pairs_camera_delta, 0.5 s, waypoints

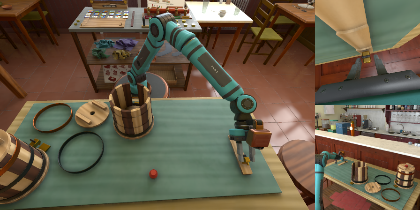R 370 222 615, 0 99 -13, 100 0 4, 37. Base. Camera 661, 3 -64 -76

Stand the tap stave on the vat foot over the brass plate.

position x=+0 y=+6 z=+8 rotation rx=+0.1 ry=+0.0 rz=+0.0 | base forward=+0 left=+0 turn_left=+0.0
